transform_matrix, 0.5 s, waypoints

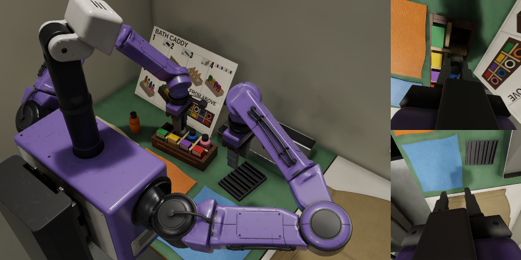R 357 -206 271, 0 0 -100, 100 1 0, 39. L 487 119 99, 1 0 -100, 99 11 1, 24. Base. Camera -251 -552 1062, 55 45 -70, 63 -78 0
right matrix: -0.008 1.000 0.000 0.357 1.000 0.008 -0.003 -0.206 -0.003 0.000 -1.000 0.271; gripper: 0.039
left matrix: -0.108 0.994 0.006 0.487 0.994 0.108 0.000 0.119 -0.001 0.006 -1.000 0.099; gripper: 0.024
base: 0.000 0.000 0.000

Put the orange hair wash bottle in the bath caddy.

left matrix: -0.108 0.994 0.005 0.487 0.994 0.108 -0.001 0.121 -0.002 0.004 -1.000 0.114; gripper: 0.038
